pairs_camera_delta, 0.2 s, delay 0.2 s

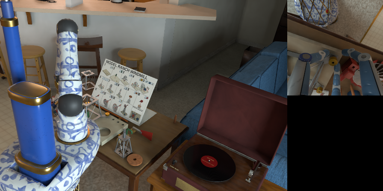R -468 112 1606, -9 86 50, -70 -42 59, 40, tips 0 -26 146, 25 14 146, -23 20 147. Base. Camera 1009, 8 -86 -51

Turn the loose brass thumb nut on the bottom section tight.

position x=+11 y=-3 z=+9 rotation rx=-0.3 ry=+0.2 rz=+0.0 grip=-1 thumb thumb_x=+0 thumb_y=-1 thumb_z=+0 index index_x=+0 index_y=+0 index_z=+0 middle middle_x=+0 middle_y=-8 middle_z=-1 | base forward=+0 left=+0 turn_left=+0.0
